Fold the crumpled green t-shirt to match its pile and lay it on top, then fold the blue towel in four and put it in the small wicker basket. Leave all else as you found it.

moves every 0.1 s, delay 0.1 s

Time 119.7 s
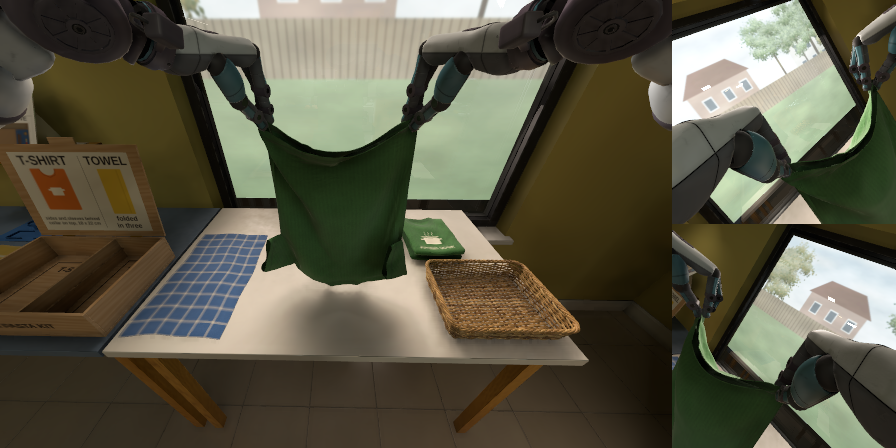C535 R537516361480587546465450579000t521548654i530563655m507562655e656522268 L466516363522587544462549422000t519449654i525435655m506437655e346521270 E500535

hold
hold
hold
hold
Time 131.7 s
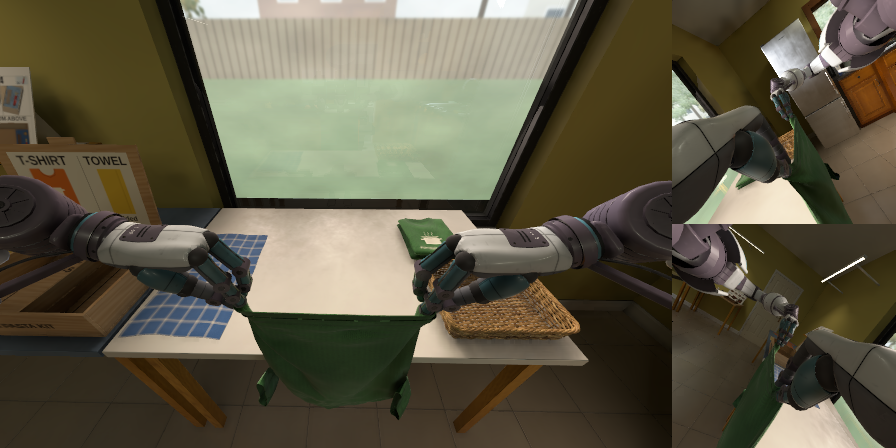C535 R536574299453588504412453509000t520548654i530562655m506562655e671541226 L460574301547588503412547494000t519449654i525435655m507437655e328541226 E500535

R500535502 L500536502
R500531503 L500532502501500501500
R500528503500501499500 L500528503501499501500
R501525505500504499500 L500525505500496501500
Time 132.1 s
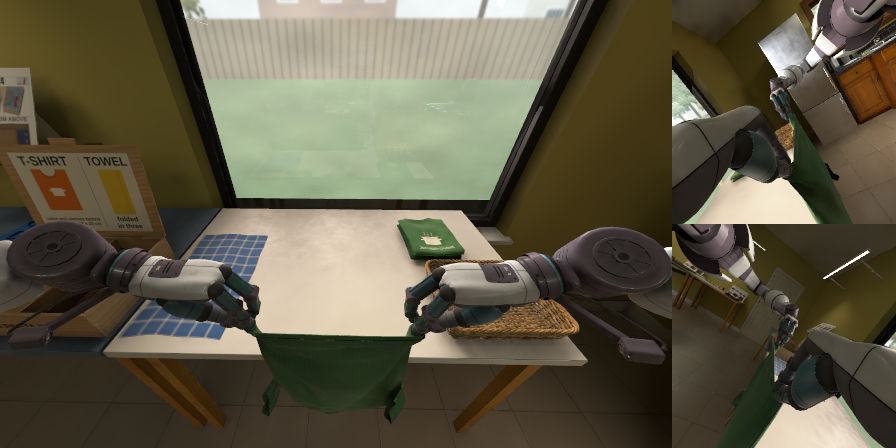C535 R536589300453588504412453509000t520548654i530562655m506562655e671545228 L460589302547588503412547494000t519449654i525435655m507437655e329544228 E500535

R500523507500508498500 L500523507499492502500
R500521512499510498500 L500521511499490503500
R500519517499511498500 L500520516500489503500
R501519522500511498500 L500520522500489502500
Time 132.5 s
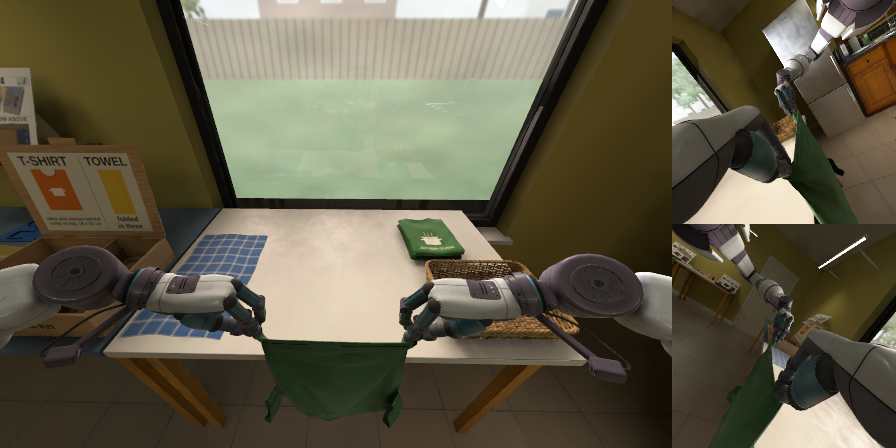C535 R536598304455589508413455518000t520548654i530563655m506562655e671546229 L460598305544589507412545484000t519449654i525435655m507437655e329545228 E500535

R501519525500511498500e498502512 L500519526500489502500
R500518528499511498500 L500518529500489502500
R500516531500511498500 L500517530500489502500e504503518
R500515531500511498500 L500515532500489503500
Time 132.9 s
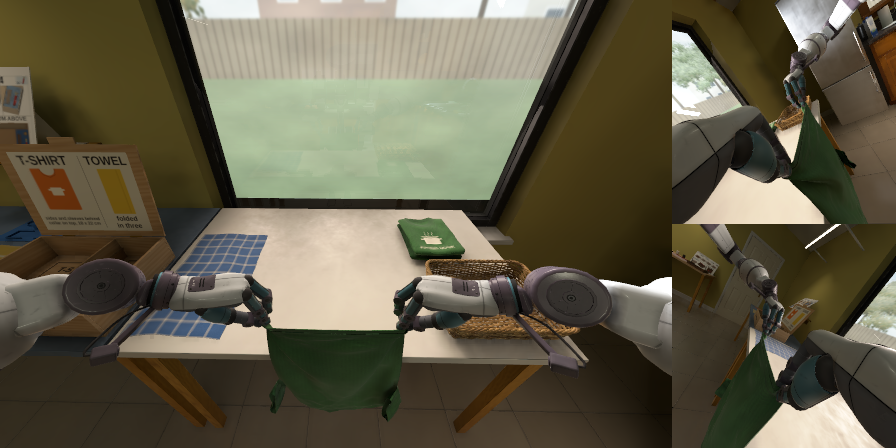C535 R537606316461591514416458535000t520548654i530563655m506562655e669548236 L460606318540591513415542468000t519449654i525435655m507437655e331548235 E500535

R500514532500511498500 L501514533500489503500
R501512533500511498500 L501513532500489502500
R501511532500511497500 L500511532500489502500
R501509530500510498500 L500509531500489502500
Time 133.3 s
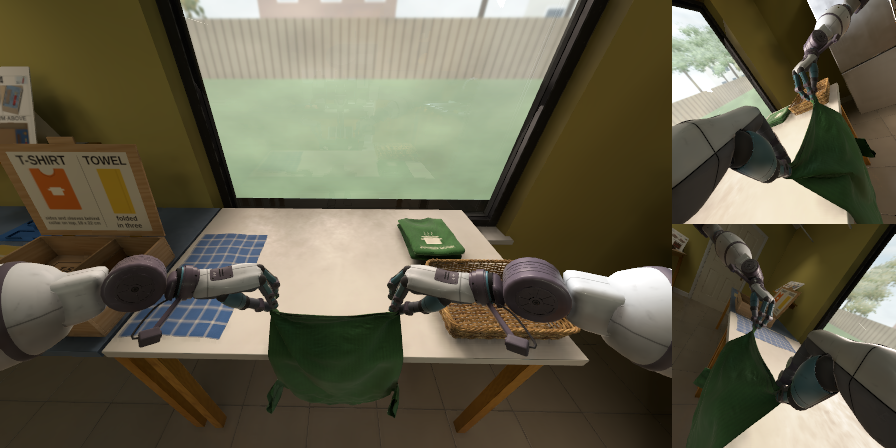C535 R537613330466592519422461548000t520548654i530563655m506562655e666551245 L460613332534592518420539455000t519449654i525435655m507438655e333550245 E500535

R500508529500510498500 L500508530500490502500
R501507529500509499500 L500508529500491502500
R501506530500508499500 L500507529500491501500
R501506531500508499500e492509517 L499507530500491501500
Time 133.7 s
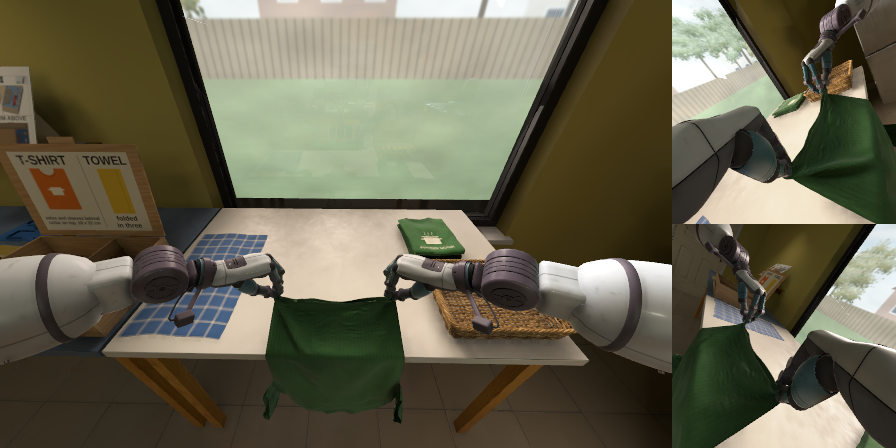C535 R537616341470593522427463558000t520548654i530563655m506562655e664554250 L461616343530593521425537445000t519449654i525435655m507438655e336553251 E500535

R500506531500508499500e491511517 L500506531500492501500
R500506531500508500500e491512516 L500505532501492501500
R501506531500508500500e490512516 L500505531501492500500
R501505531500508499500e489512517 L501505531500492500500
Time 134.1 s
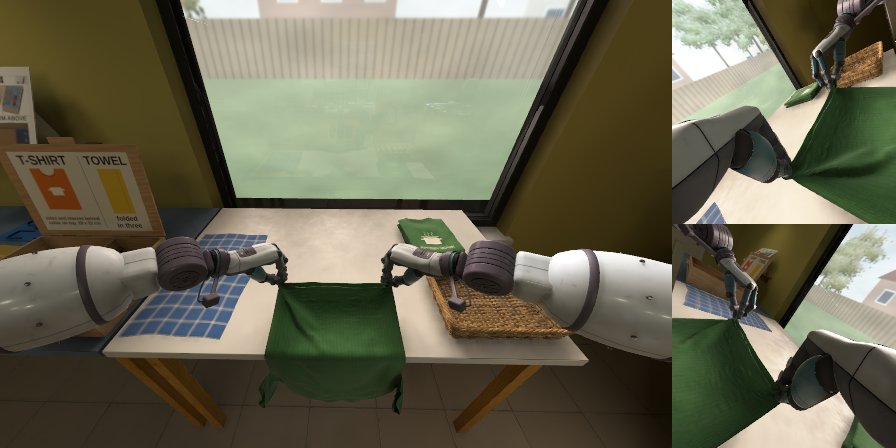C535 R538619357474593525435464567000t520548654i530563655m506562655e659560260 L461619358526593525433536435000t519449654i525435655m507438655e341559260 E500535

R500504532500508499500e489512517 L500505532500492501500
R500506531500508499500e488512517 L500506531500492501500
R500504531500508499500e488512516 L500504531500492501500
R501503531500508499500e488511516 L501503530500492501500
